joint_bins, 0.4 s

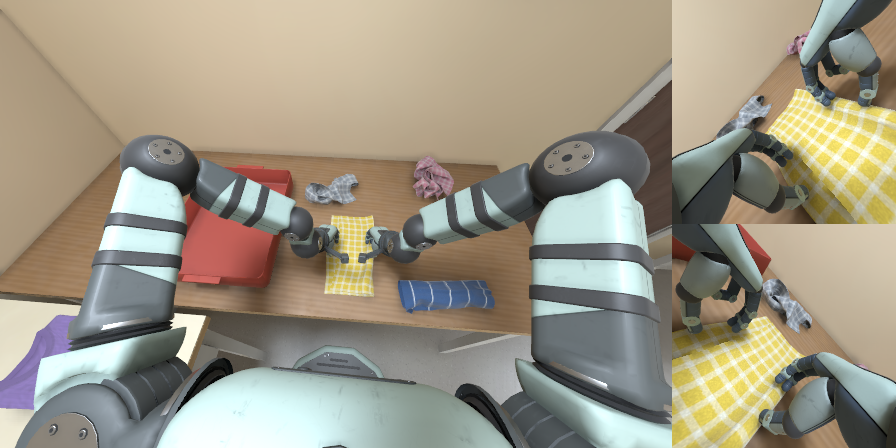R joints 117 12 31 119 21 33 -7, 467 -72 31, -2 12 -99, 99 17 0, 34, tips 12 16 104, 20 63 105, 5 62 105, -8 34 56. L joints 108 17 47 117 39 36 -6, 462 47 30, -2 -12 -99, -99 14 0, 34, tips 12 -16 105, 20 -62 105, 6 -63 105, -9 -34 56. Torso joints 717. Base. Head 5 55. Camera 127 6 639, 57 5 -82, 9 -100 0

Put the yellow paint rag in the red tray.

121 127 126 124 125 132 125 107 128 128 128 128 128 128 128 128 128 128 128 128 122 127 125 124 123 132 124 107 128 128 128 128 128 128 128 128 128 128 128 128 128 128 128 128 128 128
